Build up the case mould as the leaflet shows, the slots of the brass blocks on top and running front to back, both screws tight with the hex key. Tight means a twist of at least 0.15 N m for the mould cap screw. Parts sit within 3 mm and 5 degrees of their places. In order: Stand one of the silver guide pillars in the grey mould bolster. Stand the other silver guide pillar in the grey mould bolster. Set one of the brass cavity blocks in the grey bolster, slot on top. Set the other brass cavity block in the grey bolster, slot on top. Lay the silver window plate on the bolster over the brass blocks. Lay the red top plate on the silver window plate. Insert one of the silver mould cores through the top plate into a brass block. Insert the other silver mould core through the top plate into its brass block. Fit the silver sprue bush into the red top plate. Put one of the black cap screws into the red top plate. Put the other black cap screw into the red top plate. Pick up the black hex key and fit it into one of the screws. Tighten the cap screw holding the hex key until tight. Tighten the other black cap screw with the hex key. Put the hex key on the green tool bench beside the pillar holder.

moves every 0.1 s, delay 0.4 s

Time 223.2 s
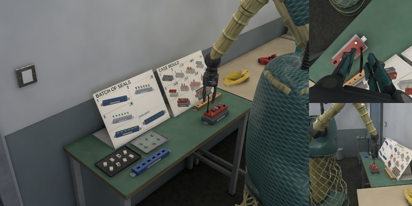C530 R583729655500600500403500523038e634569621

R501499501500441500500e536517527
R500500499500441500500
R499500500500441500500e533521524
R500500500500442500500e532522523
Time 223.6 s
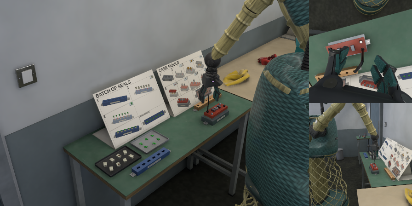C530 R583730655500600500407500462073e642571627

R500500500500443500500
R500500499500443500500e527522519
R500500499500444500488
R500500500500446500500e522521514
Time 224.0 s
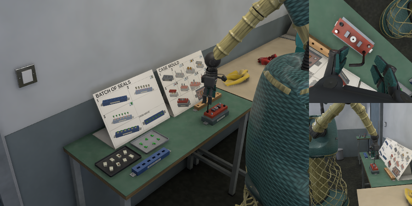C530 R583729655501600500472500404073e657579638

R500501500500446500460
R500500500500446500470e518520512
R499500500500452500500
R500500499500472500500
